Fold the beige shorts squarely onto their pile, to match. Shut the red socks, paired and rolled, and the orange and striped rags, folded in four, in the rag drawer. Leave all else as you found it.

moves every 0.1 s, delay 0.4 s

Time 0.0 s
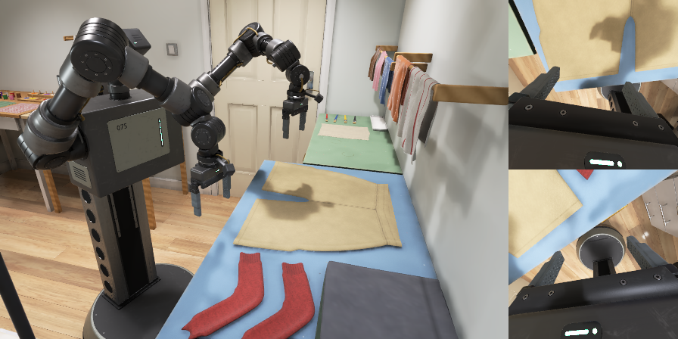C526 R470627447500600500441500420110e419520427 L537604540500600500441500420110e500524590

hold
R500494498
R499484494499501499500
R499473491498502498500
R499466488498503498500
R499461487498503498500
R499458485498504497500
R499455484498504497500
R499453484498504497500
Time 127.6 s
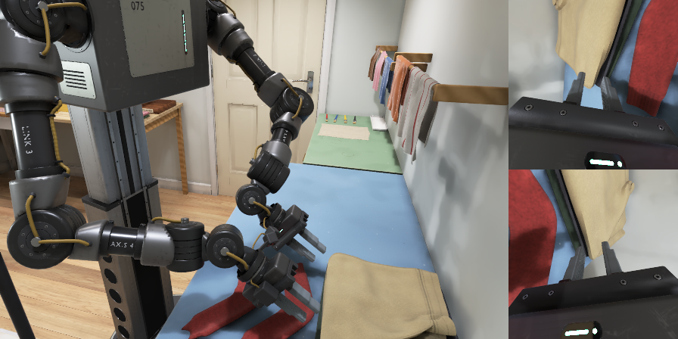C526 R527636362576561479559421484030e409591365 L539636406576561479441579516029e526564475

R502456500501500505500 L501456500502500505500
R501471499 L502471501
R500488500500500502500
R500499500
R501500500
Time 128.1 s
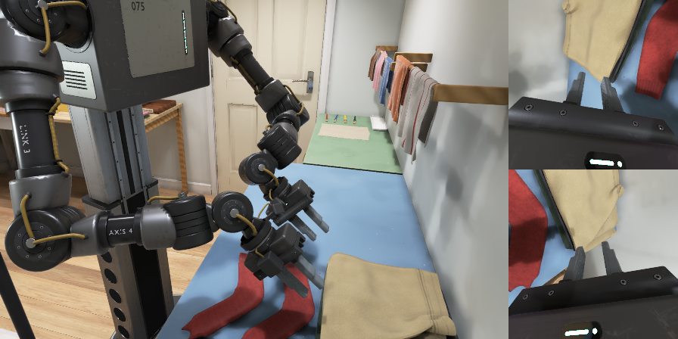C526 R528619363570568481566427481030e413589362 L539618406570569480434573518029e523572485

L500500500
R508496499501500499495 L505495498499500500496
R521488496502500498500 L515488495497500500500
R533482493503500497490 L524482491496500500491
R539481492503500497500 L528481490496500500500
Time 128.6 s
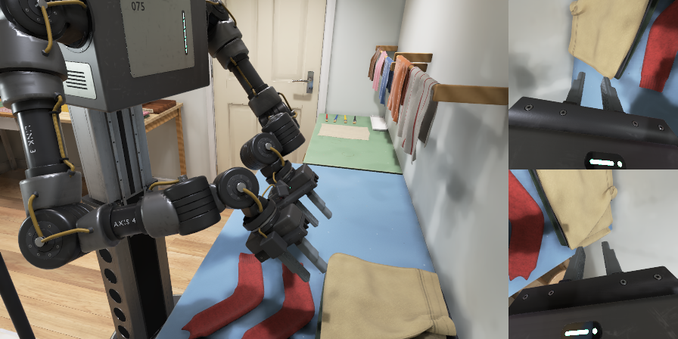C526 R528611362568571481568429481030e416590364 L540611406568571482432571519029e518577486

R539480491503501497495 L528481489495500500495
R537480491502501497500 L527480490495500500500
R537479492502501497495 L526479490495500500495
R537479492502500497500 L526479490496501500500
R537479492503500497497e534483503 L527480490496501500500
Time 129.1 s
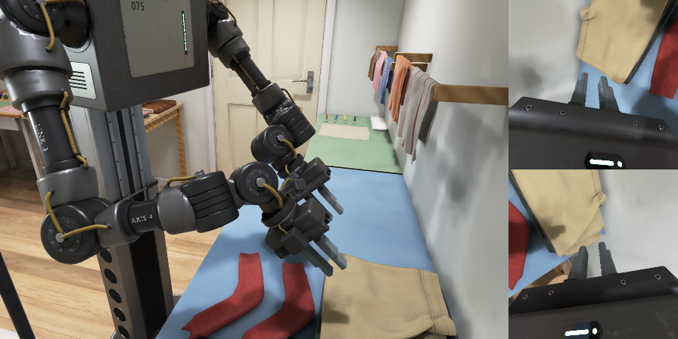C526 R539606360571569483566428479020e427588365 L547605403568570479432572516020e523573485

R537480492503501497500 L527480490496501500500
R538480492503501497495 L526480490495500500490
R537479491502501497500 L526479490495500500500
R528483493 L521484492496500500500e514480498
R514491497501500499500 L511491496
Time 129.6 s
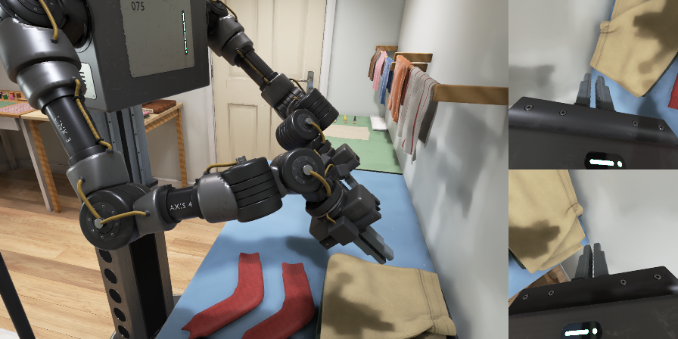C526 R557596356574566486562426475005e444580365 L561595398568568473432573511009e531565484

hold
hold
R499499500
hold
hold
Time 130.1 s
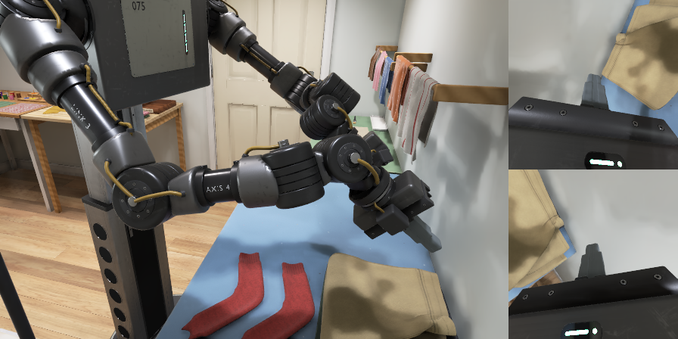C526 R573588353576564487559425472000e457570365 L572587394568566468432573506000e537556483

L500501500
L500501500
hold
hold
R500501500 L500501500
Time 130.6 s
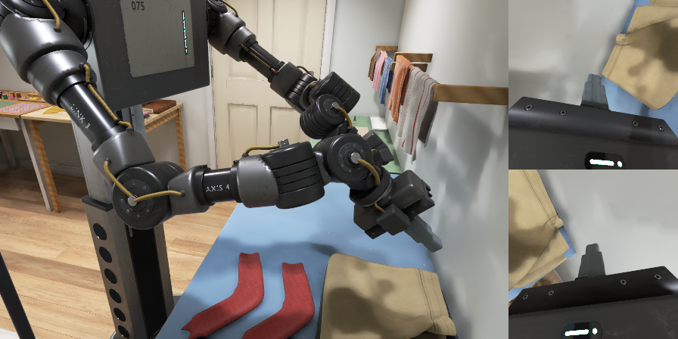C526 R573588352576564487559424472000e457570365 L572587394568566468432573506000e537556483

R500505500e499507501 L500505500e501505499
R500512500e499513501 L500511500e501511499
R500518500e500520500 L500518499e500519499
R501522500e499523500 L500522499e500522500
R500527500e498525500 L500528500e501523501
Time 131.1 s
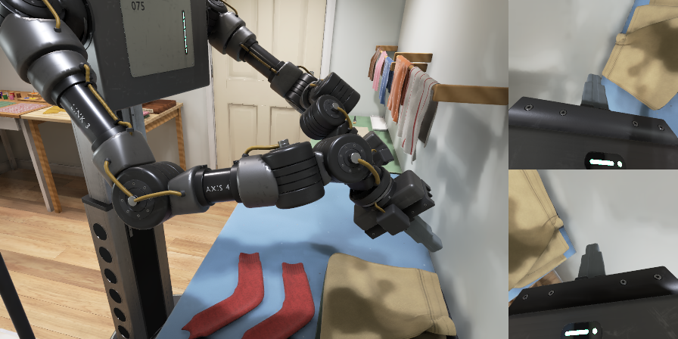C526 R573588352576564487559424472000e457570365 L572588394568566468432573506000e538555483

R500528501e498525500 L500528500e502522502
R500528501e498525499 L500527500e501522502
R500524500e499524500 L500524500e501523501
R500523499e499524500 L500523501e500523501
R500521500e500523500 L500521501e500523500
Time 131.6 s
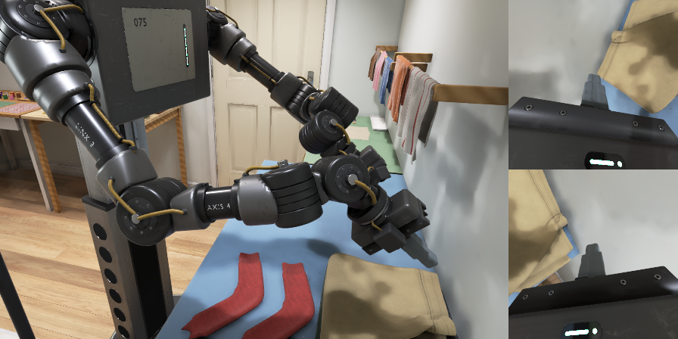C526 R573597352576564487559424472000e457579365 L572597394568566468432573506000e538564483

R500522500e499523500 L500521500e500523500
R500522500e499523500 L500523500e500523500
R499523500e499524500 L500524500e500523500
R500522500e499523499 L500523500e500523500
R500522500e499523499 L500522500e500523500
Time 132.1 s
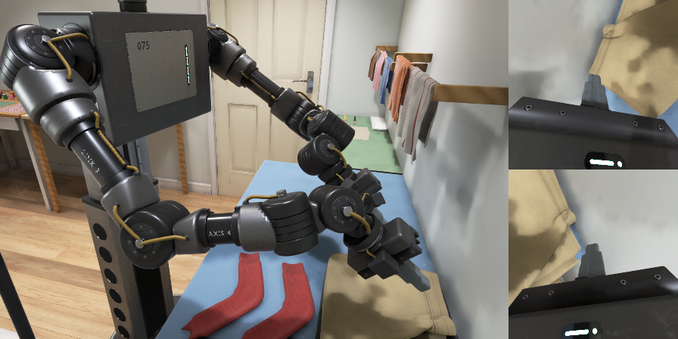C526 R573610352576564487559424472000e457591365 L572610394568566468432573506000e538575484

R500522500e499523500 L500522500e500523500
R500523500e499524500 L500522500e500523500
R500523501e499524500 L500522500e500523500
R500523500e499523500 L500523500e500523500
R500521500e500523500 L499521500e499524500
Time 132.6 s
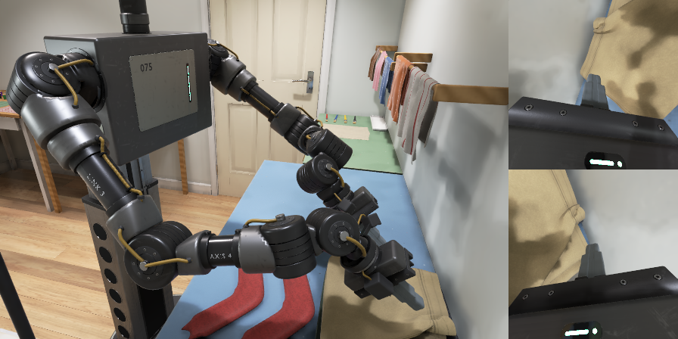C526 R573621352576564487559424472000e457603365 L572621394568566468432573506000e538587483

R500517500e501522500 L499517500e498525499
R500510501e501516500 L500510500e498519499
L500505500
R500500500
hold
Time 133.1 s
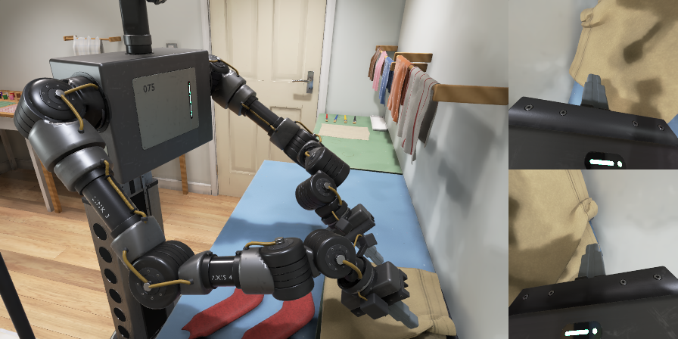C526 R573633352576564487559424472000e457614365 L572632394568566468432573506000e538598483

hold
hold
R512500508501500500500 L510504503498501505500
R524499515502500501500 L519507505496503510500
R531498520503500501500 L524509507495503513500
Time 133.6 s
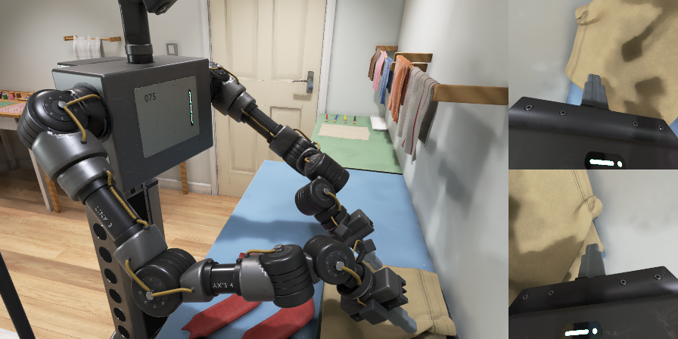C526 R573635353576564487559424472000e457618365 L572635394568566468432573506000e538603483

R531499519503500502500 L521510506495503513500
R527499518503499502500 L514510503495503513500
R523498516503499501500 L509509501495503512500
R521499515503500501500 L506508500497502508500
R520501514503500501500 L504508500
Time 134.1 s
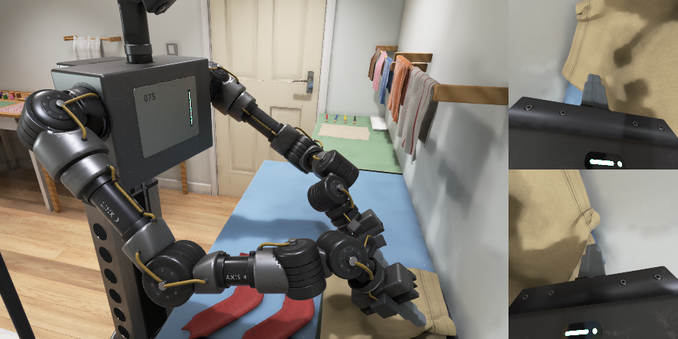C526 R582635358575565490560426469000e467611369 L579638395558573463423564505000e540602487

R518504514 L502508499
R515509512 L501509499
R513514510 L501509499
R512517509 L501508500
R507513506
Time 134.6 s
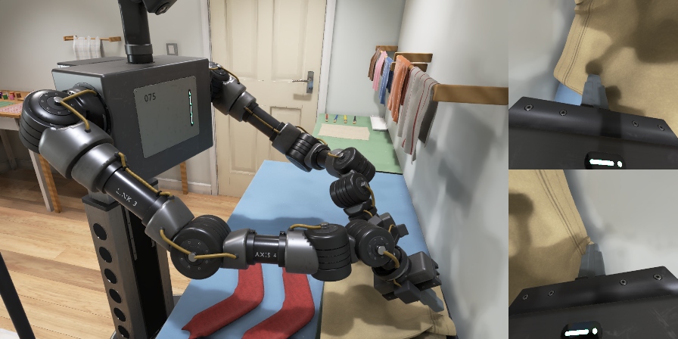C526 R592635365574567493562429466000e475602373 L583642396546578457415553505000e540602489

L500503501
hold
R500501499500500501500
R500501500
L500503500500500501500
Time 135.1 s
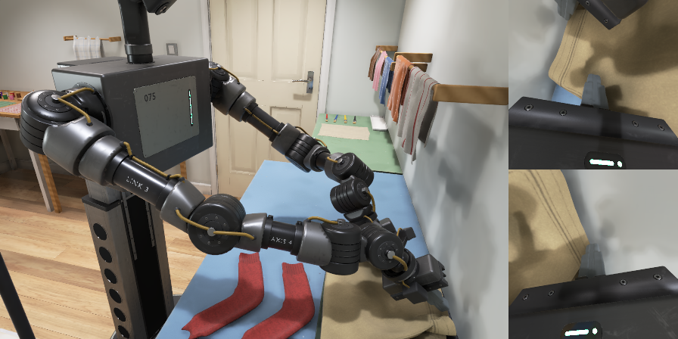C526 R599641370574567494562429466000e482594379 L583645396546577457415553505000e540603489

hold
hold
R500505499
R500510498
R501511497
